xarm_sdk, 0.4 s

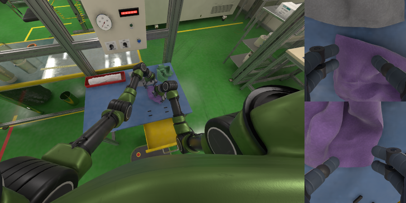R 506 -169 844, 0 0 -100, -74 -67 0, 44, tips 0 -31 146, 12 31 147, -12 30 147. L 646 -128 845, 0 0 -100, 4 -100 0, 45, tips 0 32 146, 12 -30 147, -12 -30 147. Base. Camera 97 -16 1608, 45 -11 -89, -23 -97 0
right.set_servo_cartesian([505.9, -169.2, 844.4, -180.0, 0.2, -48.0])
right.set_gripper_position(300)
right.move_thumb(0.0, -31.1, 145.5)
right.move_index(11.5, 30.7, 146.6)
right.move_middle(-11.5, 30.2, 146.8)
left.set_servo_cartesian([646.2, -128.5, 845.0, -179.9, -0.1, 2.2])
left.set_gripper_position(302)
left.move_thumb(0.0, 31.6, 145.6)
left.move_index(11.5, -30.5, 146.7)
left.move_middle(-11.5, -30.2, 146.9)
base.move(0.0, 0.0, 0.0)

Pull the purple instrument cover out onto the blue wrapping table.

right.set_servo_cartesian([503.9, -170.2, 821.3, -180.0, 0.1, -48.2])
right.move_thumb(0.0, -31.2, 145.4)
right.move_index(11.5, 30.8, 146.5)
right.move_middle(-11.5, 30.1, 146.7)
left.set_servo_cartesian([645.7, -130.0, 821.3, -179.9, -0.1, 2.2])
left.set_gripper_position(303)
left.move_thumb(0.0, 32.0, 145.4)
left.move_index(11.5, -31.2, 146.5)
left.move_middle(-11.5, -30.1, 147.0)
base.move(-0.1, -0.1, 0.0)
